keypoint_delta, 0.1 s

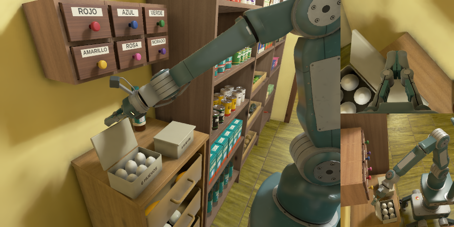R -192 253 506, -86 51 -5, -23 -29 93, 0. Camera 429, -2 42 91, 100 4 0

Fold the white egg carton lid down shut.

R487509505501501496499499505
